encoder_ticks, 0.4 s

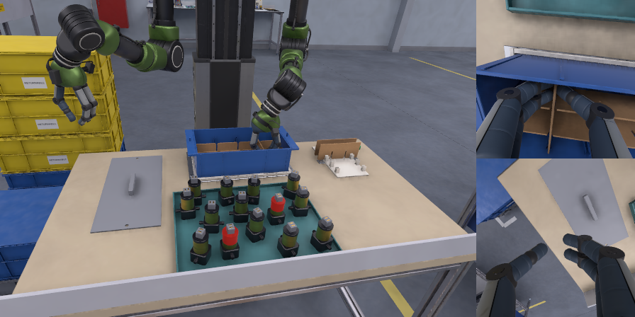R joints 31 -3 119 -42 -107 -111, 343 -460 222, 0 0 -100, 45 89 0, 21, tips 0 -20 146, 12 18 146, -12 18 146. L joints -21 -18 107 33 -78 108, 329 75 68, -1 8 -100, 2 -100 -8, 1, tips 0 9 146, 12 -9 147, -12 -9 147. Torso joints 844. Base. Camera 1145 -202 561, -83 19 -52, 19 98 5
2400,2015,3401,1569,829,789,21,0,-20,146,12,18,146,-12,18,146,1814,1848,3267,2428,1165,3273,1,0,9,146,12,-9,147,-12,-9,147,844,0,0,2048

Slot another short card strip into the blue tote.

2400,2015,3401,1569,829,789,22,0,-20,145,12,18,147,-12,18,147,1814,1848,3267,2428,1165,3273,12,0,15,145,12,-14,146,-12,-15,147,844,0,0,2048
